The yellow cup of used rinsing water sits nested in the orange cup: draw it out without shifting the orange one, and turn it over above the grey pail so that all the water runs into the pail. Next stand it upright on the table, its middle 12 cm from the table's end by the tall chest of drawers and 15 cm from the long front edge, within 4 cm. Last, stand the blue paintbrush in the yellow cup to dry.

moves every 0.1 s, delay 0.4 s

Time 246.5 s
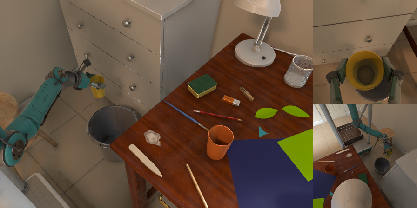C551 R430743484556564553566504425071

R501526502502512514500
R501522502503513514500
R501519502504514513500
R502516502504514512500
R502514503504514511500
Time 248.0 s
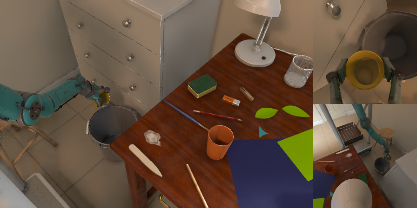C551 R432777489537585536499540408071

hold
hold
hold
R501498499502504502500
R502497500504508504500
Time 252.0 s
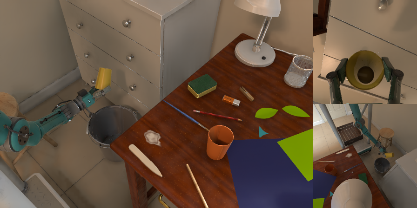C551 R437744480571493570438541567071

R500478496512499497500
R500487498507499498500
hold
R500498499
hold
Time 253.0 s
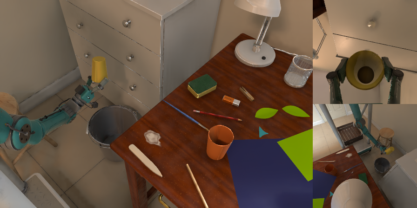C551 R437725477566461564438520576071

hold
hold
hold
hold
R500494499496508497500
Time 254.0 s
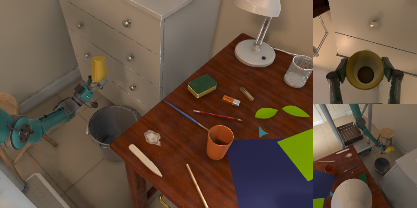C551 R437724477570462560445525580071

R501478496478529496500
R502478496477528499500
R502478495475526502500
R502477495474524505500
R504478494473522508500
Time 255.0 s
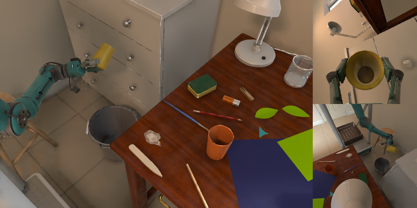C551 R440703473599483503514590542071

R510477485471502519500
R511476484471498519500
R512476482471493520500
R513476480472490519500
R515476477473486517500
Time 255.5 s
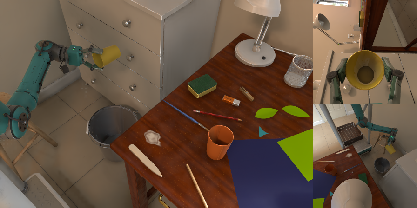C551 R444691468598512486486598486071

R517477475473482516500
R519477473474479514500
R520477471476477512500
R522477469477475509500
R523478467478473507500
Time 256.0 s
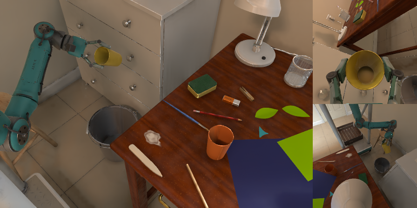C551 R451679457591539490464567435071

R525478465479471504500
R526479462480471501500
R528482459483475499500
R530485457487482499500
R532491454491492499500
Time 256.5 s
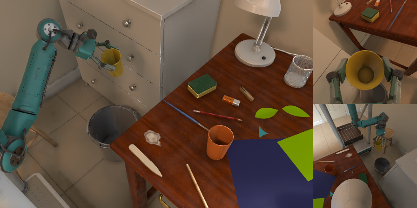C551 R463667441582556511495526404071

R533497451494502499500
R535501449497509499500
R537504447499514500500
R537506446500516500500
R536506447499516499500
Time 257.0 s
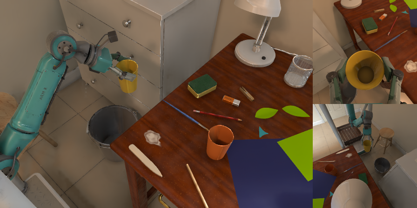C551 R480660418576561522527502404071

R533507451499515499500
R530509456499513500500
R523514466500510500500
R515519477500507500500
R507521489
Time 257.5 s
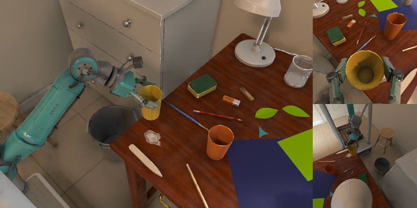C551 R500662390579561503503500400071

R502520496499502500500
R500515500
R499509500
R499504500
hold
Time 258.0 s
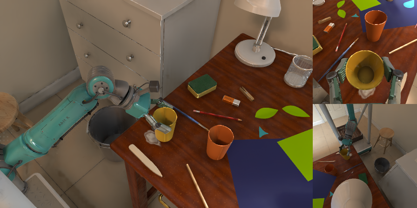C551 R509672376579561492490500400071

hold
R499499499
hold
hold
hold
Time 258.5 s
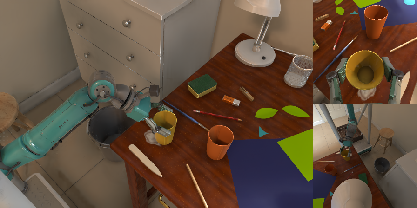C551 R509675377579561492490500401071

R500499500500500500521
hold
hold
hold
hold
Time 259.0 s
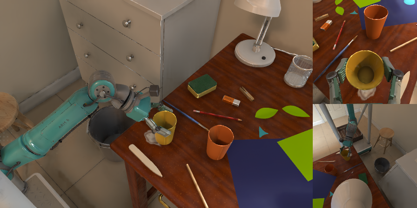C551 R509675376579561492490500401071

hold
hold
hold
R499496499
R498488500
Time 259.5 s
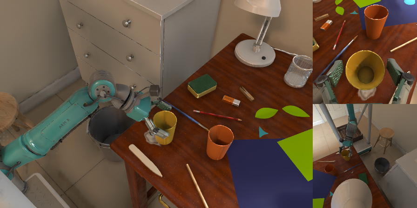C551 R509675377579561492490500401092

R502480502500502500495
R511477504499504502500
R522481508500508505477
R533491514502512509500
R539502519505516512471
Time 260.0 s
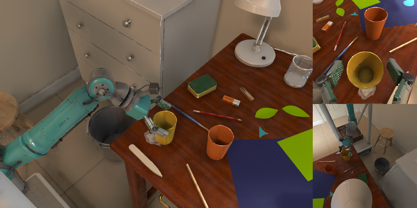C551 R509672377579561491489500401092

R537514523509520516500
R529523523511521518474
R519528521512521518500
R511529517511520517483
R505527511509516515500
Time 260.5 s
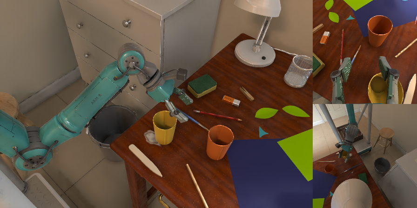C551 R525668384565573479468501405054

R501523506506511511500
R499519502503507507500
R499514501
R499507500501501501500
hold
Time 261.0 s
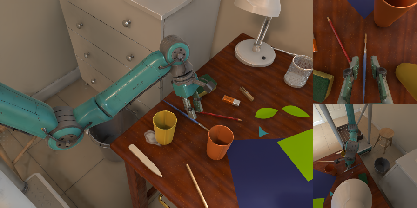C551 R533684393531592476436502423027

hold
hold
R499502500
R499506500
R499508500
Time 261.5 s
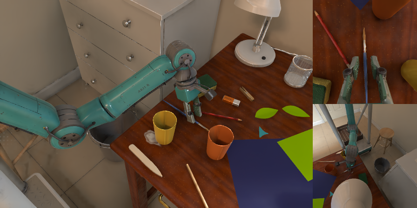C551 R533689394525594477433500426027

R499507500500501500500
R499504500
hold
hold
R499499499500500500480
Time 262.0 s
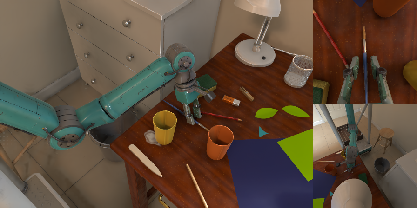C551 R533692394525594477433500426027

hold
hold
hold
hold
hold
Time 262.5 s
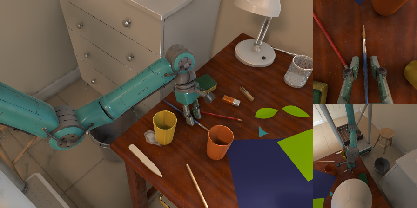C551 R533693394525594477432500427027

R500497500
R500491500
R499485500
R499479500
R499476499
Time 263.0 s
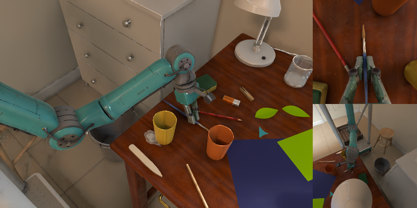C551 R533693394525594477432500427009

R499477499
R500482500
R500489500
hold
hold
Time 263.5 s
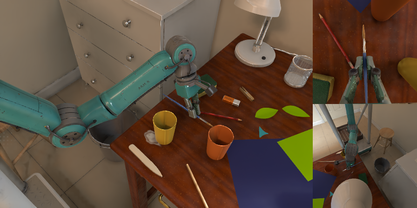C551 R533684394525594477432500427009

hold
R497490497499496493500
R495480493498492487500
R492471490497490481500
R490465487495489477500
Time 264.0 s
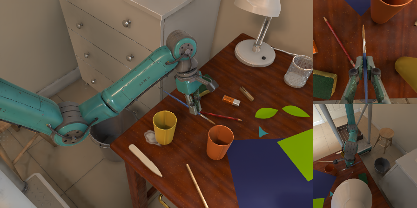C551 R533680394525594477432500427009

R487458485494489475500
R485454483493491473500
R484452481493494472500
R485452481493495471500
R486455482490496472500
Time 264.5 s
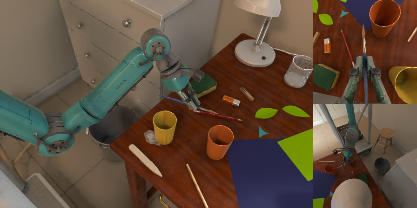C551 R529667390556580478447514416009

R488461483487497474500
R490470484484497477500
R491478486481496482500
R493485489481497487500
R495490492484498491500
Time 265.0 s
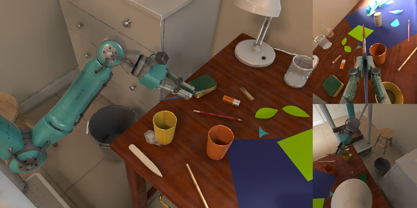C551 R521642380589539477467523408009

R497495495490499495500
R498498498
hold
hold
hold
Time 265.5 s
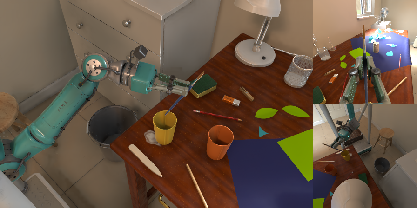C551 R518633374597508476476501403009

hold
hold
R500499498
hold
hold
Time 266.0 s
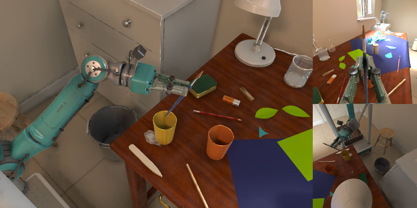C551 R518633374597507476476500403009

hold
R498506500
R496515500
R495522501
R494526501
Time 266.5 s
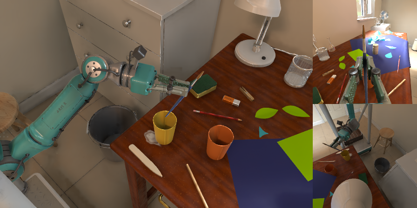C551 R518634374597507476476500403009

R493529501
R493531501
R494529501
R495526500
R496521500
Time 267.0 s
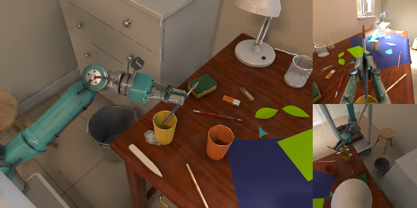C551 R516644374597507476475500403009

R498516500
R499512500
R499507500
R499503500
R499500499
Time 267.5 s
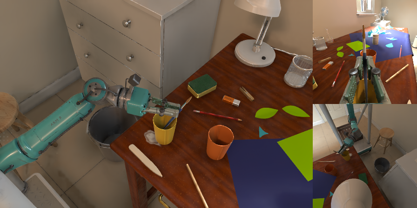C551 R513659375597507476476500403009

hold
hold
R500499500500500500532
hold
R499498499
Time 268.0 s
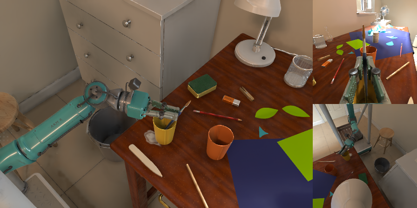C551 R513662375597507476476500403009

R499498499
hold
hold
R498499500500500500507
R492496501
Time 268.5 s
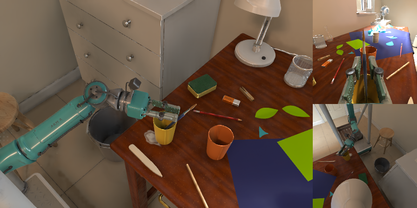C551 R513662375597507476476500403026

R486492503500500500521
R480490504
R476489505500500500534
R475488505
R476488506500500499520
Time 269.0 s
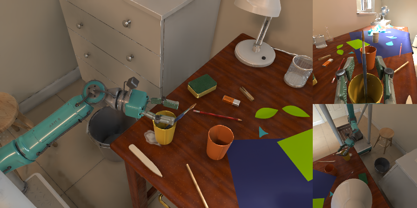C551 R511661376597507476476500403050

R478489505
R483491504
R491495501
hold
R499499499
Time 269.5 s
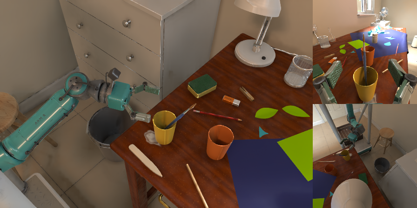C551 R498655379597507476476500403096

hold
hold
hold
hold
hold
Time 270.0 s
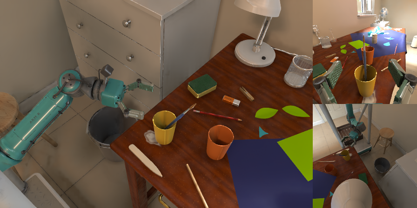C551 R495654380597507476476500403096

hold
hold
hold
hold
hold
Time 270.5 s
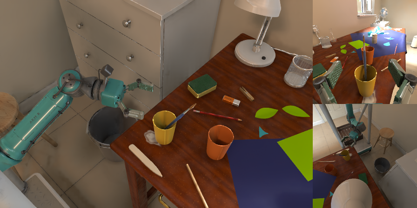C551 R495654380597507476476500403096

hold
hold
hold
hold
hold
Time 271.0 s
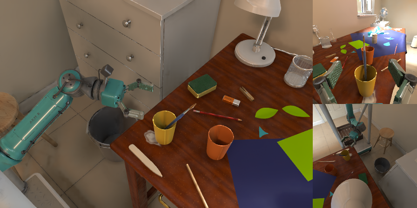C551 R495654380597507476476500403096

hold
hold
hold
hold
hold
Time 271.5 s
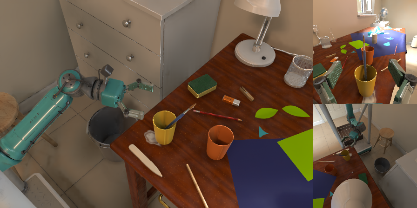C551 R495654380597507476476500403096

done
